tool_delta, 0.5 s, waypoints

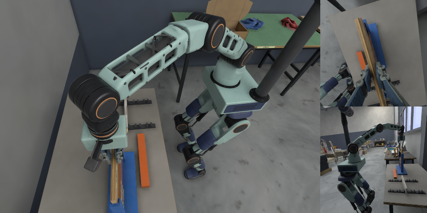R -101 521 233, -1 100 5, -99 0 -15, 13. Base. Camera 838, 6 76 65, 100 -7 0

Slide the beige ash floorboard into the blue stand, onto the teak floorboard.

R499500533499499500487 B500500500
